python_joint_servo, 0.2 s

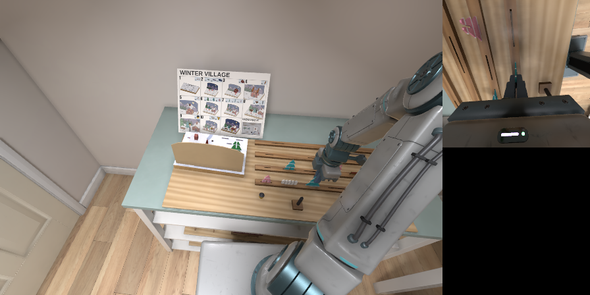R joints 42 31 17 124 -18 27 -98, 421 -189 876, 0 0 -100, -100 5 0, 3. Torso joints 535. Base. Camera 0 154 1542, 64 3 -77, 5 -100 0
arm.servo_j([0.732, 0.532, 0.292, 2.172, -0.313, 0.476, -1.717])
arm.gripper.move(0.003)
torso.move(0.535)
base.move(0.000, 0.000, 0.000)

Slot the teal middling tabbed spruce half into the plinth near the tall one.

arm.servo_j([0.745, 0.509, 0.306, 2.172, -0.301, 0.500, -1.728])
arm.gripper.move(0.000)
